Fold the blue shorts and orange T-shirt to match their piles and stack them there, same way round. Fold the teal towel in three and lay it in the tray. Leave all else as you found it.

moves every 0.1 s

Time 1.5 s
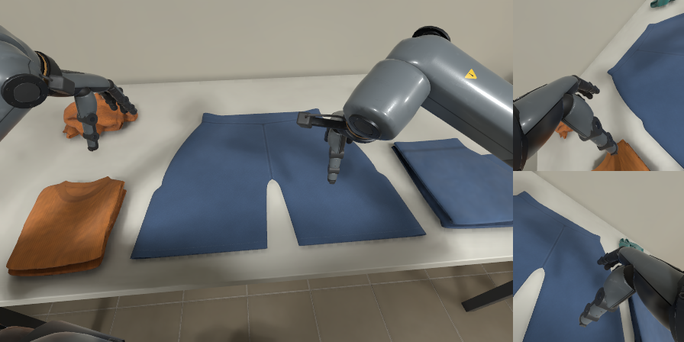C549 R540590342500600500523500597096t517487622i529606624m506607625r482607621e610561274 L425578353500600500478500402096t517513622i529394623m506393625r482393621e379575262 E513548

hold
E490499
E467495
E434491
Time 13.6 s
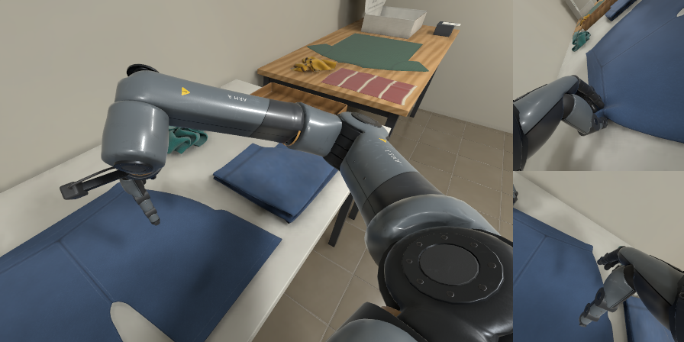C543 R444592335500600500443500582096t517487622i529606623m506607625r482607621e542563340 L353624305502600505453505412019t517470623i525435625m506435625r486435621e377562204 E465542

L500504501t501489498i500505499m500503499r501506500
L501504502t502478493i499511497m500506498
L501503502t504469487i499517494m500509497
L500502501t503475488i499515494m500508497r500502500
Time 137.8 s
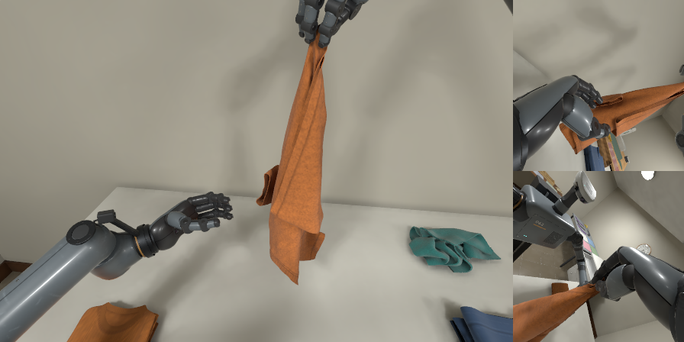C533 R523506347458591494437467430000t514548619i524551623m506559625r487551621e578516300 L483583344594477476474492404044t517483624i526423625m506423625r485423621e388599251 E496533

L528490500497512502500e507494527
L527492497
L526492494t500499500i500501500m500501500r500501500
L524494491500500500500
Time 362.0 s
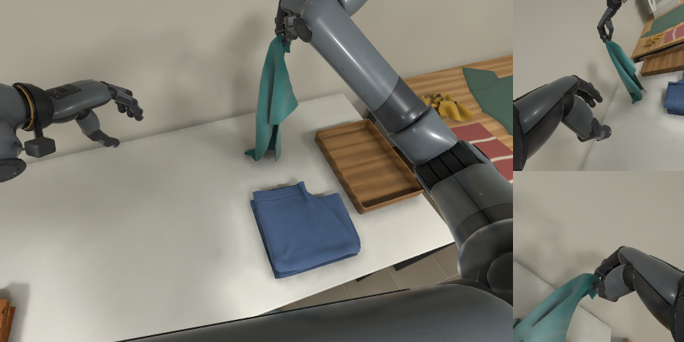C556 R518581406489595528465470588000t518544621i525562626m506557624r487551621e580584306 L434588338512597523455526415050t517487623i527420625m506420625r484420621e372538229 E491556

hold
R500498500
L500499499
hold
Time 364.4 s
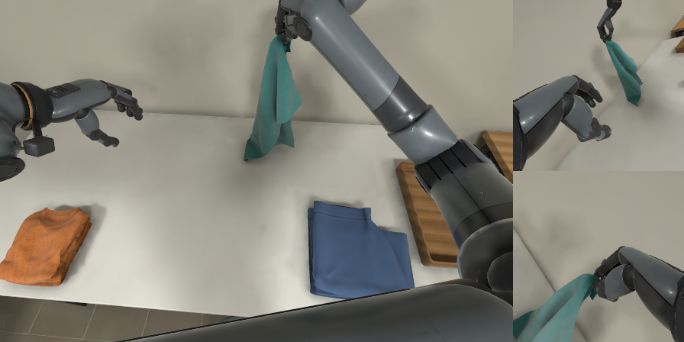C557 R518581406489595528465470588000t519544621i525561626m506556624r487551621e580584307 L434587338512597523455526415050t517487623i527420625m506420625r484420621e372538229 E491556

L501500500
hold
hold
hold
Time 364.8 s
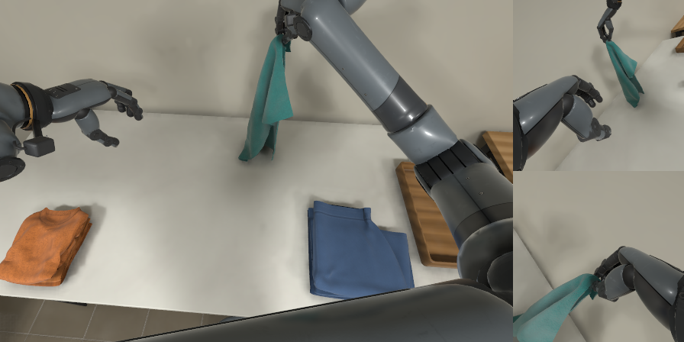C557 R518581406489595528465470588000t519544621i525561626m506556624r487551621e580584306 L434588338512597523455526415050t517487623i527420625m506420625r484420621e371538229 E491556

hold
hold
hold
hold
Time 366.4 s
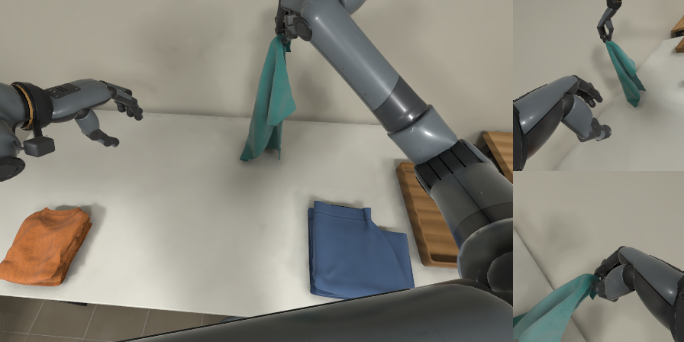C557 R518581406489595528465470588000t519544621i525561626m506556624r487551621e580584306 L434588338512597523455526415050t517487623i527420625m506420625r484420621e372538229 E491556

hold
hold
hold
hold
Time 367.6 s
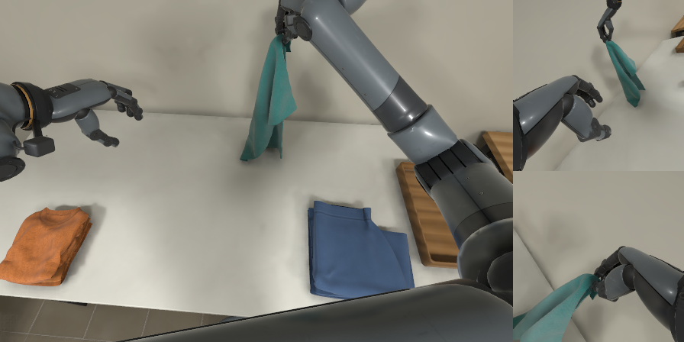C557 R518581406489595528465470588000t519544621i525561626m506556624r487551621e580584306 L434588338512597523455526415050t517487623i527420625m506420625r484420621e372538229 E491556

hold
hold
hold
hold
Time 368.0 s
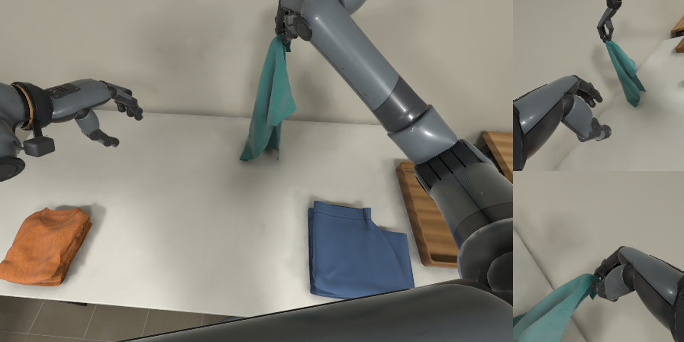C557 R518581406489595528465470588000t519544621i525561626m506556624r487551621e580584306 L434588338512597523455526415050t517487623i527420625m506420625r484420621e372538229 E491556

hold
hold
hold
hold
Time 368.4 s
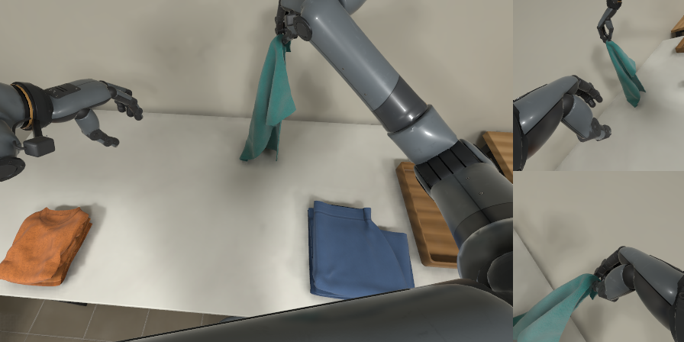C557 R518581406489595528465470588000t519544621i525561626m506556624r487551621e580584306 L434588338512597523455526415050t517487623i527420625m506420625r484420621e372538229 E491556

hold
hold
hold
hold
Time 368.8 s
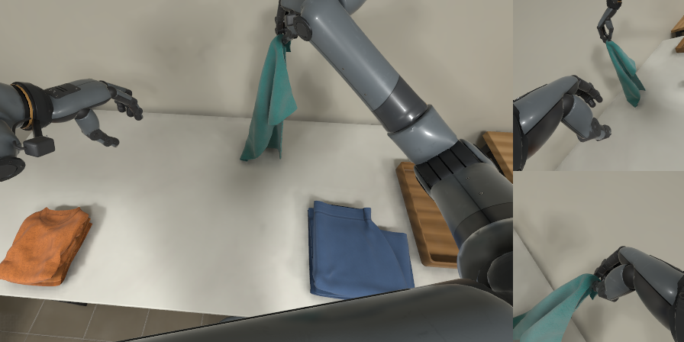C557 R518581406489595528465470588000t519544621i525561626m506556624r487551621e580584306 L434588338512597523455526415050t517487623i527420625m506420625r484420621e372538229 E491556

hold
hold
hold
hold
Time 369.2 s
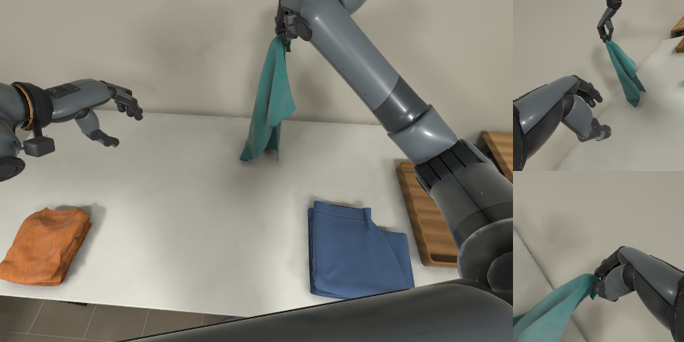C557 R518581406489595528465470588000t519544621i525561626m506556624r487551621e580584306 L434588338512597523455526415050t517487623i527420625m506420625r484420621e372538229 E491556

hold
hold
hold
hold
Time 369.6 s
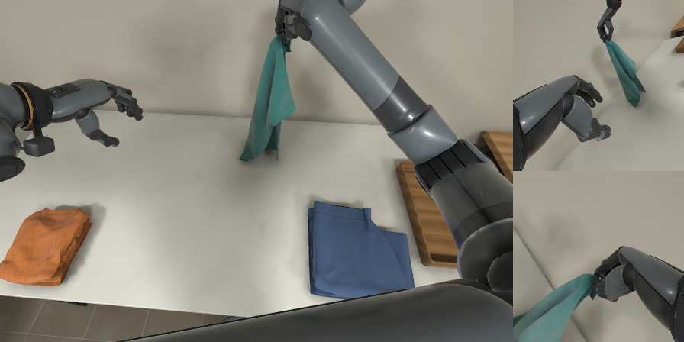C557 R518581406489595528465470588000t519544621i525561626m506556624r487551621e580584306 L434588338512597523455526415050t517487623i527420625m506420625r484420621e372538229 E491556

hold
hold
hold
hold
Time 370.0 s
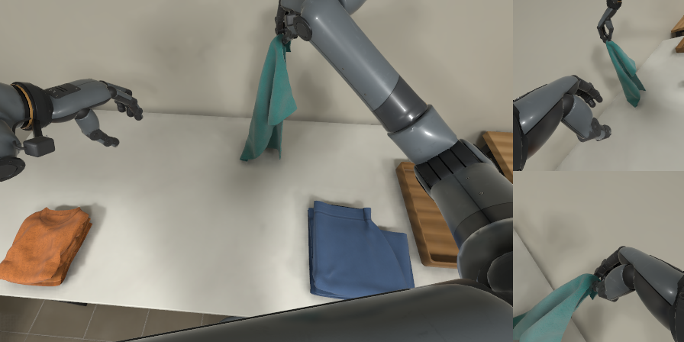C557 R518581406489595528465470588000t519544621i525561626m506556624r487551621e580584306 L434588338512597523455526415050t517487623i527420625m506420625r484420621e372538229 E491556

hold
R499495498501500500500 L501501500499500498500
R499489495502500501500 L502503501498499495500
R499487494503500501500 L502504502498499494500
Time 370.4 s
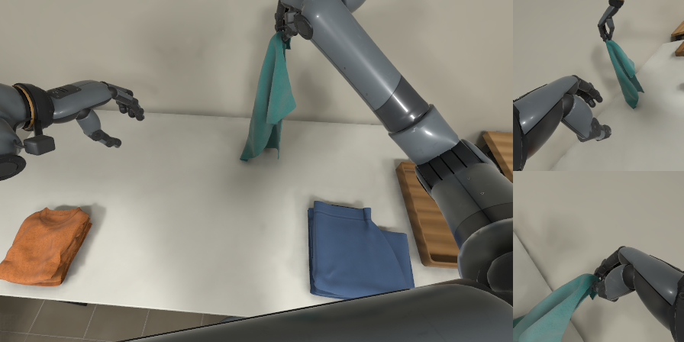C557 R518579405488595530465468588000t519544621i525561626m506556624r487551621e580584306 L435588338515596522456526414050t517487623i527420625m506420625r484420621e371539229 E491556

R498487494503500501500 L502504502498499494500
R498486495503500501500 L502503501498498493500
R498486495503500502500 L502504501498498493500
R498486494503500502500 L502505502498499494500
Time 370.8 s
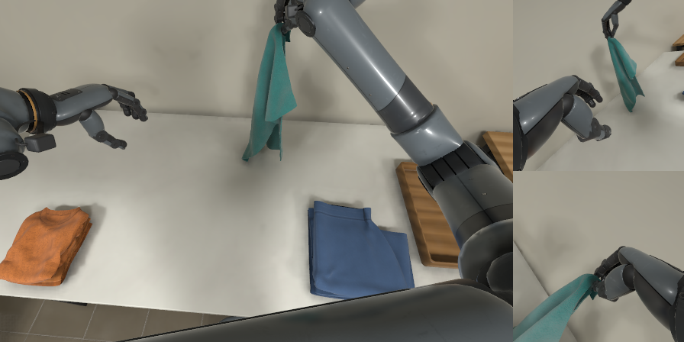C557 R517572403486593535466463586000t519544621i525561626m506556624r487551621e581584306 L436590339526595519461528412050t517487623i527420625m506420625r484420621e371542230 E491556

R498487493502500501500 L502505502498499494500
R498486493502500501500 L503505502498499493500
R498486493503500501500 L503506502498499493500
R498486493504500501500 L502505502498498493500
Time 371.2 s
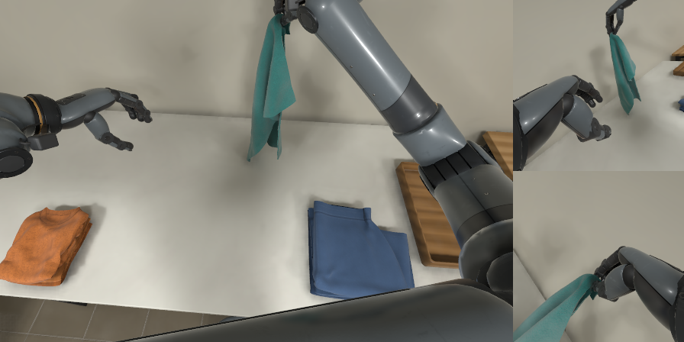C557 R516566400485591539466459585000t519544621i525561626m506556624r487551621e582584306 L437593340535592516466529411050t517487623i527420625m506420625r484420621e371546231 E491556

R498485493503500502500 L502505501498498492500
R498485492503500502500 L503506501498499492500
R498485492503500501500 L502506502498499493500
R498486492503500501500 L502506502497498492500
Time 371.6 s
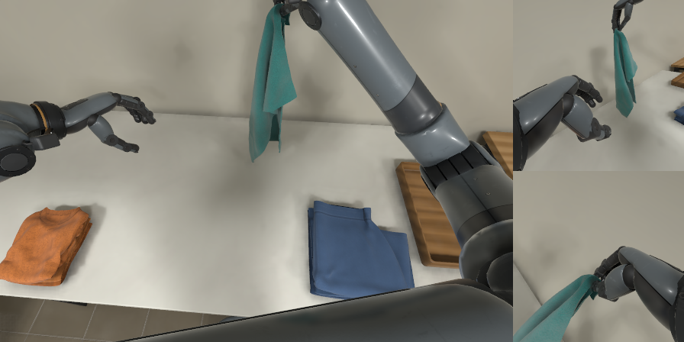C557 R515560397483589543467454583000t519545621i525561626m506556624r487551621e582583306 L439595341546588514471529409050t517487623i527420625m506420625r484420621e371550231 E491556

R497485492504500502500 L503507502497498492500
R498485491504500502500 L503507502498499492500
R498485491503500502500 L503507502498499492500
R498485491503501501500 L503507502497498492500
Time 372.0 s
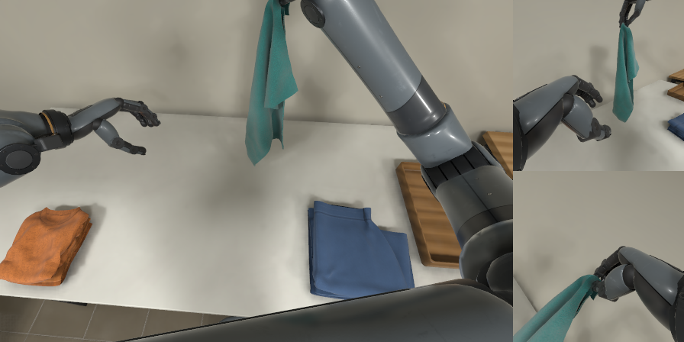C557 R514553393481586548469449580000t519545621i525561626m506556624r487551621e582583306 L441599342556582511477529407050t517487623i527420625m506420625r484420621e371555232 E491556

R497485491504500501500 L503508502497498492500
R497485491504500502500 L503508502497498492500
R497485490504500502500 L502508502497498492500
R497485490504500501500 L503508501498499491500
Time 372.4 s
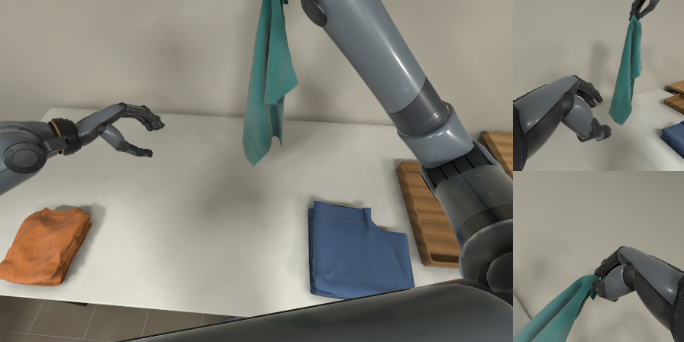C557 R512546389479582553470443577000t519545621i525562626m506556624r487551621e582583306 L442602343566575509483527405050t517487623i527420625m506420625r484420621e372561233 E491556

R497485490503500501500 L503508501498499491500
R498485490503500502500 L502508502497498492500
R498485490504500502500 L503508502497498492500
R498486490504500501500 L503509502497498492500
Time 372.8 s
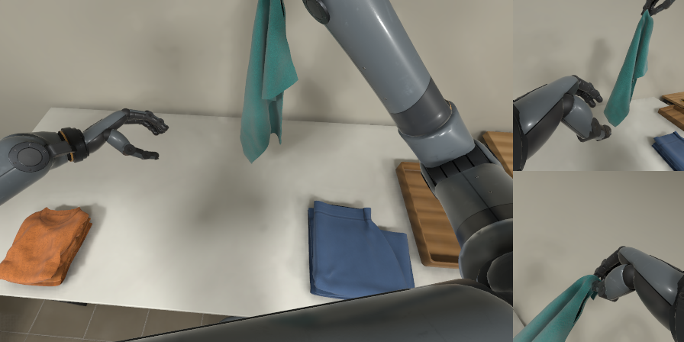C557 R511540385478579557472438573000t519545621i525562626m506556624r487551621e582583306 L444605343575566508488525404050t517487623i527420625m506420625r484420621e374568233 E491556

R497486489503500501500 L503509502497499492500t500501500i500499500m500499500r500499500
R497486489502500501500 L503509501498499491500
R497486490502500501500 L503509501498498491500e505514499
R497486490503500501500 L503510502497498492500e505513500
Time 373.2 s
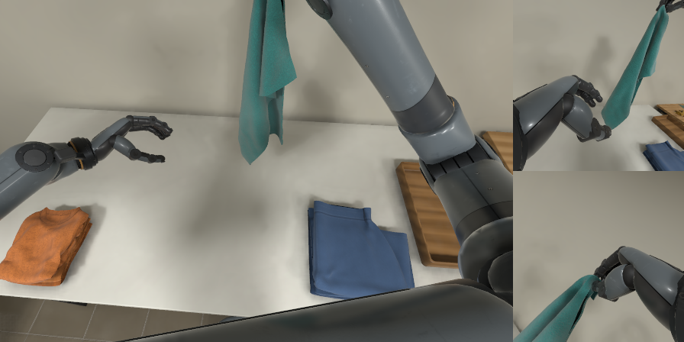C557 R510534380477576560472435571000t519545621i525562626m506556624r487551621e581581307 L446609344583556507494522403052t516487623i527419625m506419625r484419621e376575232 E491556

R498486489503500501500 L503509502497498492500t500501500i500499500m500499500r500499500e507516500
R498487489502500501500 L504509501497498492500e508517499
R498487489502500501500 L503510501498499492500i500499500r500499500e509517499
R497487488503500502500 L503510502498499492500e509517499
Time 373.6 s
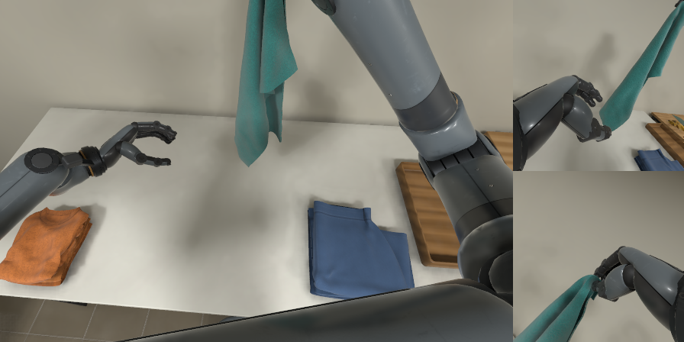C557 R509528376476573563474432568000t518545621i525562626m506556624r487551621e580580309 L447614345589545507498519402053t516488623i527419625m506418625r484418621e379583232 E491556

R497487488503500501500 L503510502497498492500t500501500i500499500m500499500r500499500
R497488489502500501500t503525487 L503510501497498492500
R498488489502500501500 L503510501498499492500t500501500i500499500r500499500
R498489489502500501500 L503510501498499492500
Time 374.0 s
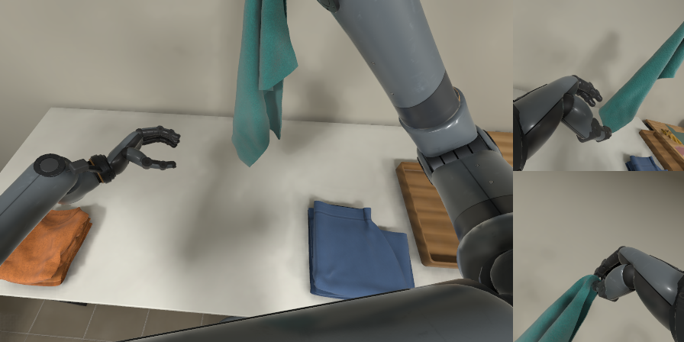C557 R508523371475571566475430566000t518545621i525562626m506556624r487551621e579578310 L449617346593535507502515401054t516489624i527418625m506417625r484417621e384590232 E491556

R498488489503500501500 L503510501497498492500t501501500i500499500m500499500r500499500
R497488489503500501500 L503510502497498493500
R497489489502500501500 L503510501498499493500t500501500i500499500
R497490489502500501500 L503509501498499493500t500501500
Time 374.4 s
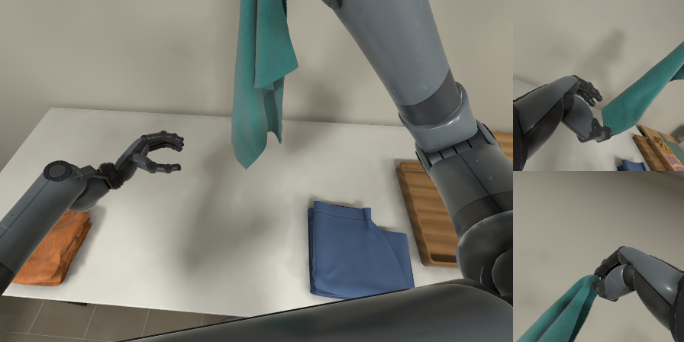C557 R506517366473568569476426563000t518545621i525562626m506556624r487551621e578576312 L451622346597523508506510401056t517489624i527417625m506417625r484417621e389596232 E491556

R498490489502500501500 L502509501498498493500
R498490489502500501500 L503509501498498493500
R498490489502500501500 L503509501498499493500t500501500i500499500m500499500r500499500
R498491489502500501500 L502510501498499494500
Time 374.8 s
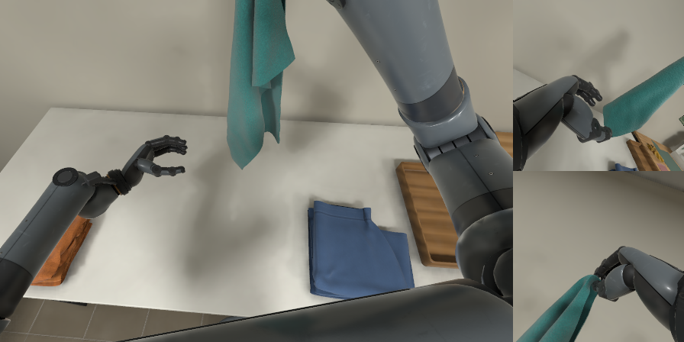C557 R505513362473565571477424561000t518545621i525562626m506556624r487551621e577574313 L452625347599513509509506401057t517490624i527416625m506416625r484416621e394602231 E491556

R498491490502500501500 L502510501498499494500t500501500m500499500r500499500
R498491490502500501500 L503509501498499494500t500501500m500499500r500499500
R498492490502500500500e501493503 L503509501498499494500
R498492490502500500500 L503508501498498494500
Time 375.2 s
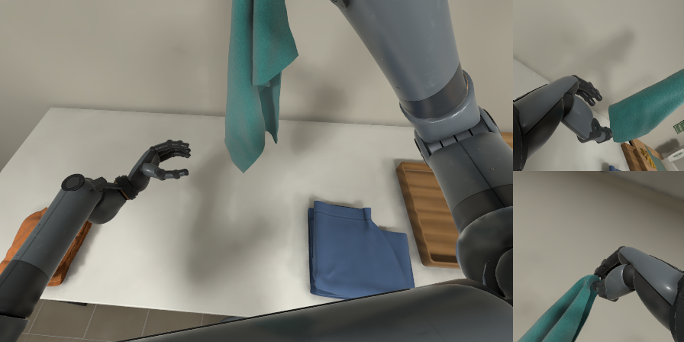C557 R504510358472563573477422559000t518545621i525562626m506556624r487551621e576572314 L454629347599505510510503401059t517491624i527416625m506415625r484415621e399606232 E491556

R499493491502500501500 L503507500498498494500
R499495494 L501505500
hold
hold
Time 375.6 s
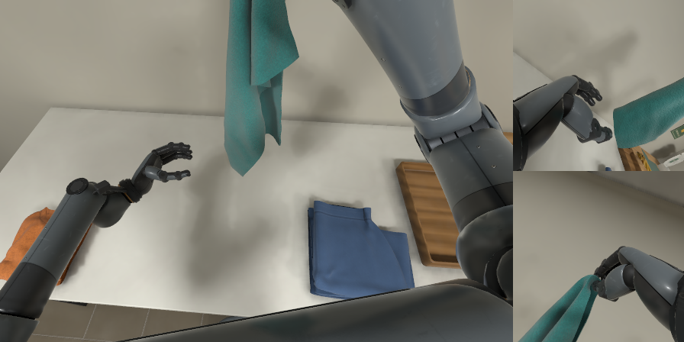C557 R504508355472561574478421557000t518545621i525562626m506556624r487551621e576570315 L454631348599500512512500401059t517491624i527416625m506415625r484415621e402608232 E491556

hold
hold
hold
hold
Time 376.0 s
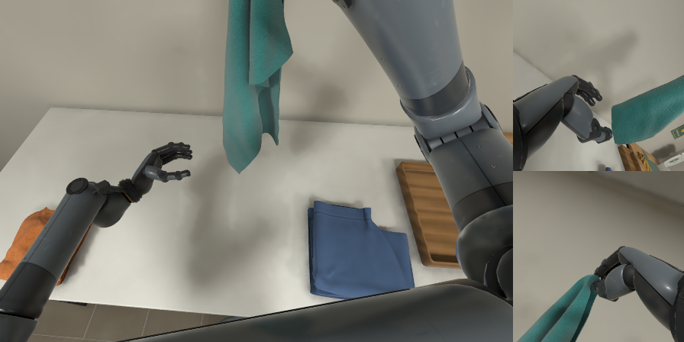C557 R504508355472562574478421557000t518545621i525562626m506556624r487551621e576570315 L454631348599500512512500401059t517491624i527416625m506415625r484415621e401608232 E491556

R501499499
hold
R501500500
hold
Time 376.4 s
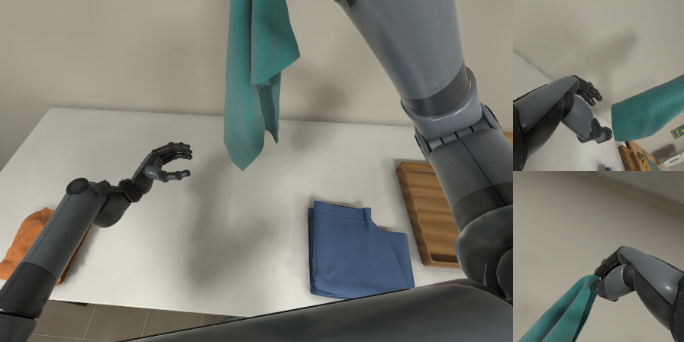C557 R504508355472562574478421558000t518545621i525562626m506556624r487551621e576570315 L454631348599500512512500401059t517491624i527416625m506415625r484415621e402608232 E491556

hold
hold
hold
hold
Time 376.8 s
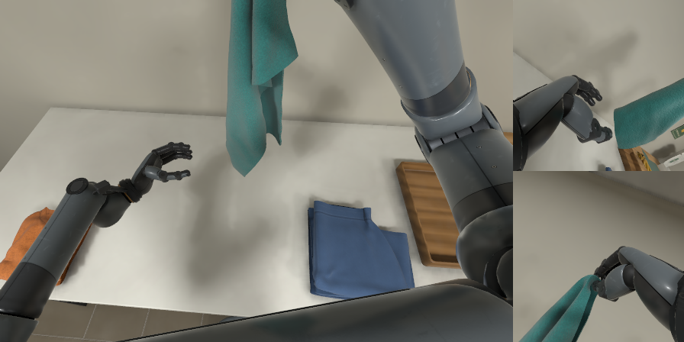C557 R504508355472562574478421557000t518545621i525562626m506556624r487551621e576571315 L454631348599500512512500401059t517491624i527416625m506415625r484415621e402608232 E491556

hold
hold
hold
hold
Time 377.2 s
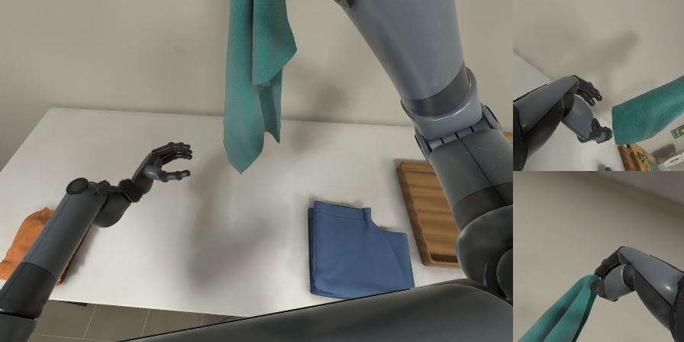C557 R504508355472562574478421557000t518545621i525562626m506556624r487551621e576571315 L454631348599500512512500401059t517491624i527416625m506415625r484415621e401608232 E491556

hold
hold
hold
hold
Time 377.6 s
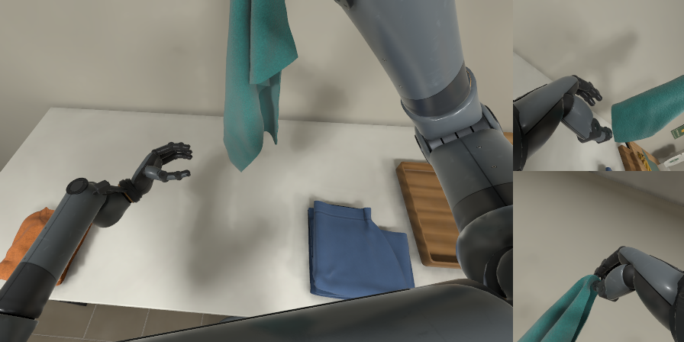C557 R504508355472562574478421557000t518545621i525562626m506556624r487551621e576571315 L454631348599500512512500401059t517491624i527416625m506415625r484415621e402608232 E491556

hold
hold
hold
hold
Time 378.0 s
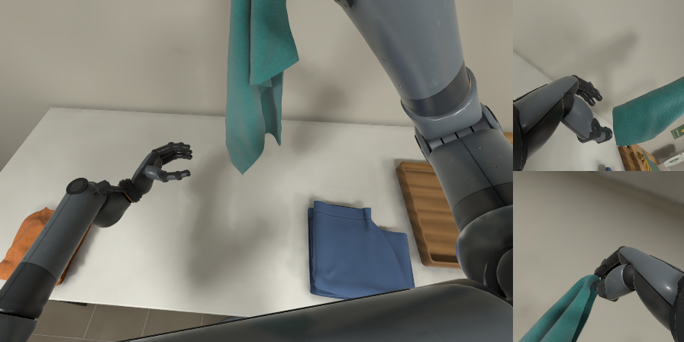C557 R504508355472562574478421557000t518545621i525562626m506556624r487551621e576571315 L454631348599500512512500401059t517491624i527416625m506415625r484415621e402608232 E491556

hold
hold
hold
hold
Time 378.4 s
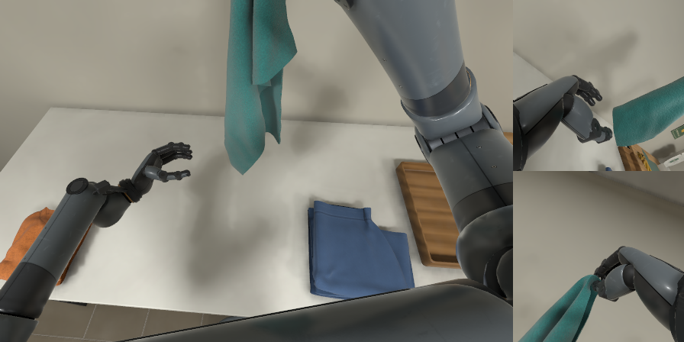C557 R504508355472562574478421557000t518545621i525562626m506556624r487551621e576571315 L454631348599500512512500401059t517491624i527416625m506415625r484415621e402608232 E491556

hold
hold
hold
hold
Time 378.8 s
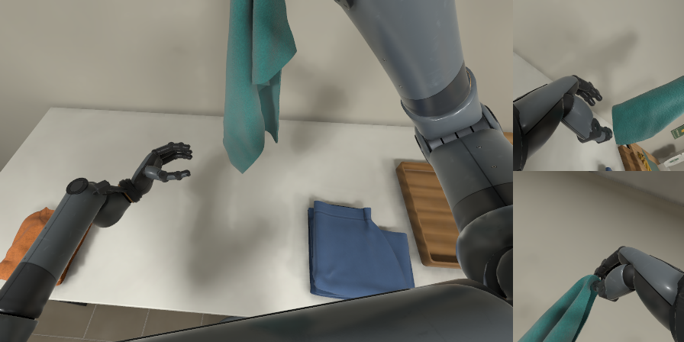C557 R504508355472562574478421557000t518545621i525562626m506556624r487551621e576571315 L454631348599500512512500401059t517491624i527416625m506415625r484415621e402608232 E491556

hold
hold
hold
hold
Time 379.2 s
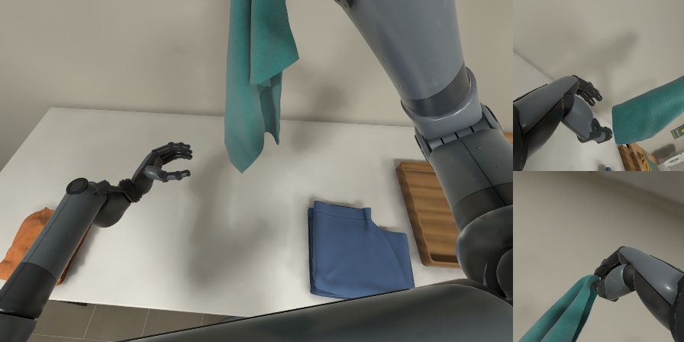C557 R504508355472562574478421557000t518545621i525562626m506556624r487551621e576571315 L454631348599500512512500401059t517491624i527416625m506415625r484415621e402608232 E491556

hold
hold
hold
hold
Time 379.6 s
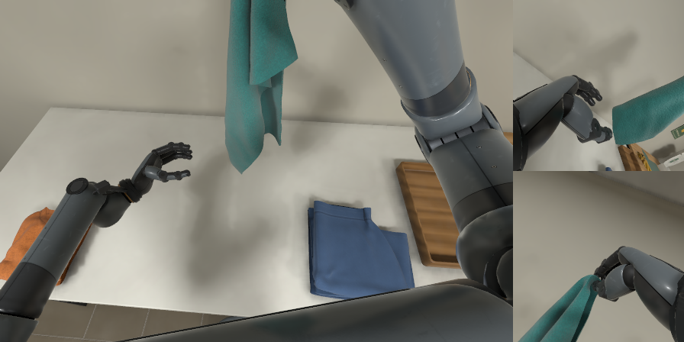C557 R504508355472562574478421557000t518545621i525562626m506556624r487551621e576571315 L454631348599500512512500401059t517491624i527416625m506415625r484415621e402608232 E491556

hold
hold
hold
hold
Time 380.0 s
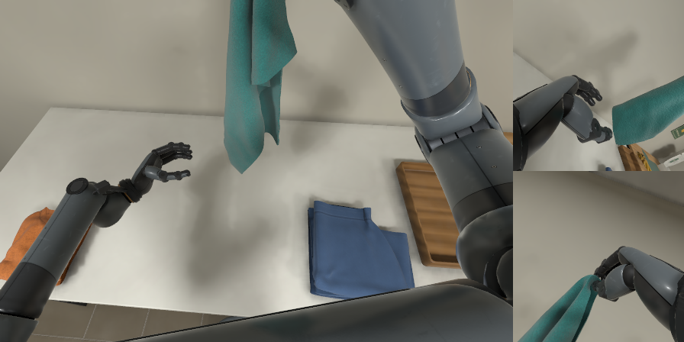C557 R504508355472562574478421557000t518545621i525562626m506556624r487551621e576571315 L454631348599500512512500401059t517491624i527416625m506415625r484415621e402608232 E491556

hold
hold
hold
hold
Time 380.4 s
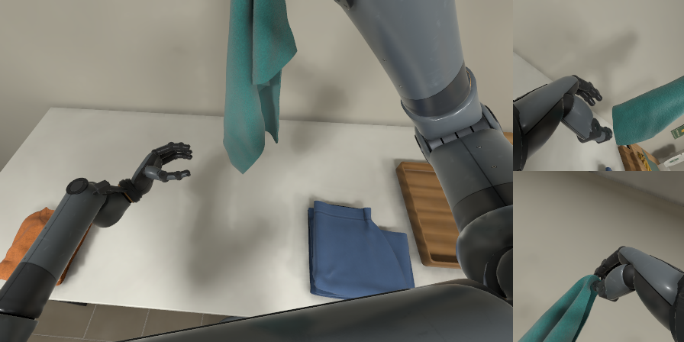C557 R504508355472562574478421557000t518545621i525562626m506556624r487551621e576571315 L454631348599500512512500401059t517491624i527416625m506415625r484415621e402608232 E491556

hold
hold
hold
hold
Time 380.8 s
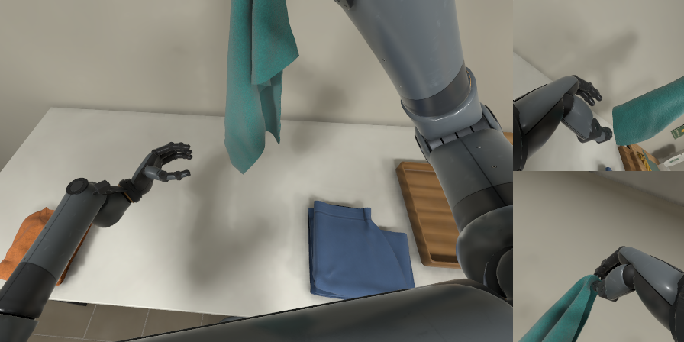C557 R504508355472562574478421557000t518545621i525562626m506556624r487551621e576571315 L454631348599500512512500401059t517491624i527416625m506415625r484415621e402608232 E491556

hold
hold
hold
hold
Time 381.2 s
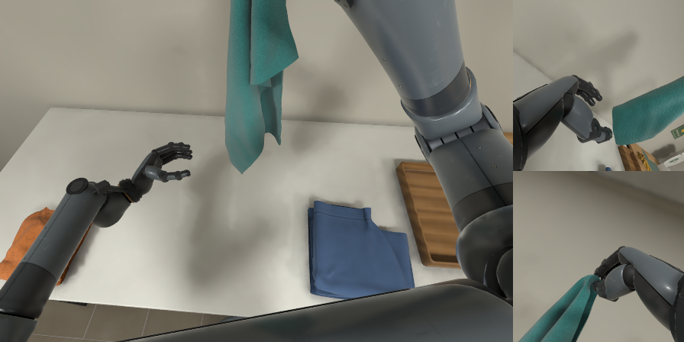C557 R504508355472562574478421557000t518545621i525562626m506556624r487551621e576571315 L454631348599500512512500401059t517491624i527416625m506415625r484415621e402608232 E491556

hold
hold
hold
hold
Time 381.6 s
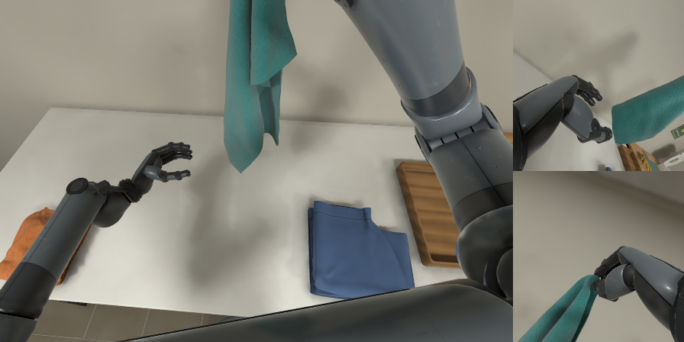C557 R504508355472562574478421557000t518545621i525562626m506556624r487551621e576571315 L454631348599500512512500401059t517491624i527416625m506415625r484415621e402608232 E491556

hold
hold
hold
hold
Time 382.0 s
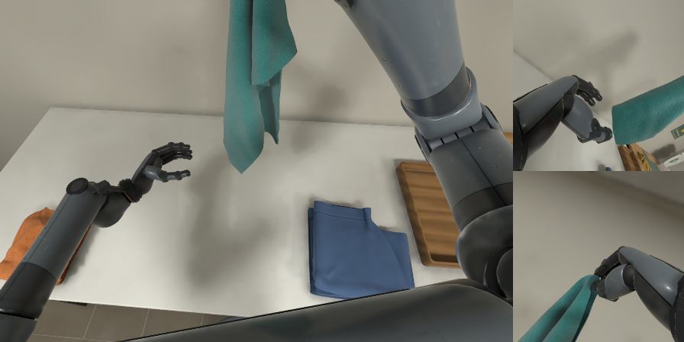C557 R504508355472562574478421557000t518545621i525562626m506556624r487551621e576571315 L454631348599500512512500401059t517491624i527416625m506415625r484415621e402608232 E491556

hold
hold
hold
hold
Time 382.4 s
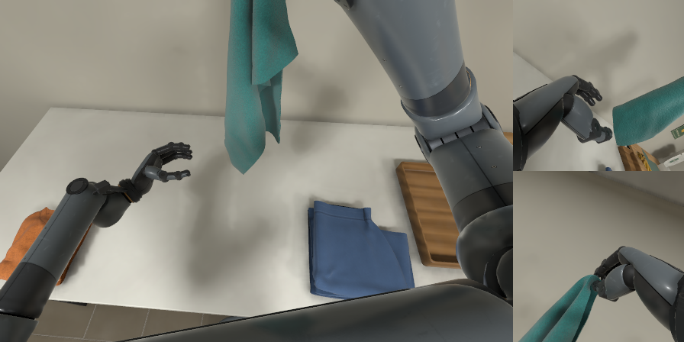C557 R504508355472562574478421557000t518545621i525562626m506556624r487551621e576571315 L454631348599500512512500401059t517491624i527416625m506415625r484415621e402608232 E491556

hold
hold
hold
hold
hold
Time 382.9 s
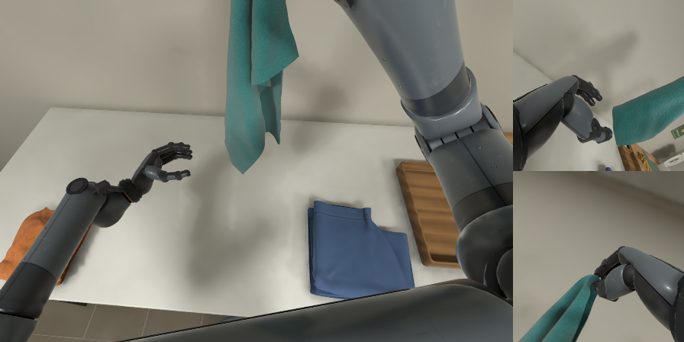C557 R504508355472562574478421557000t518545621i525562626m506556624r487551621e576571315 L454631348599500512512500401059t517491624i527416625m506415625r484415621e402608232 E491556

R500495499e500495500 L500495500e498493501
R500487499e500487500 L500487500e498485501
R500480499e500480500 L500480499e499480501
R500476499e499477501 L500476499e499478500
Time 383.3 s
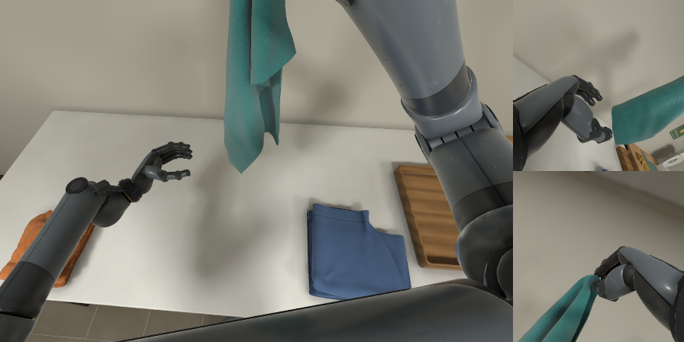C557 R504507355472562574478421557000t518545621i525562626m506556624r487551621e576571315 L454630347599500512512500401059t517491624i527416625m506415625r484415621e401608232 E491556

R500475499e499476502 L500475499e498478500
R500478500e499479501 L500478500e499479500
R500484501e501484498 L501484500e502481501
R500492501e502492497 Le503489502
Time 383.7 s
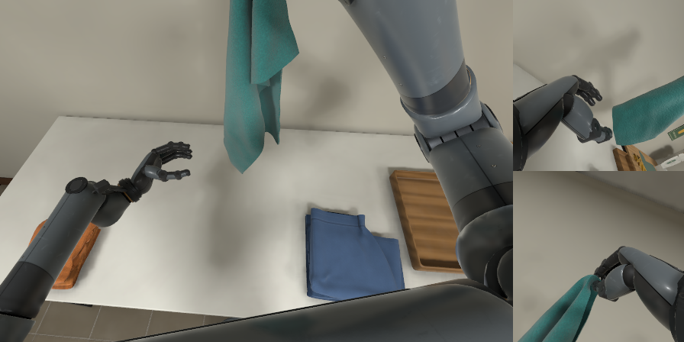C557 R504508355472562574478421557000t518545621i525562626m506556624r487551621e576571315 L454631348599500512512500401059t517491624i527416625m506415625r484415621e401608232 E491556

hold
L500500500
R500499499
R500499499
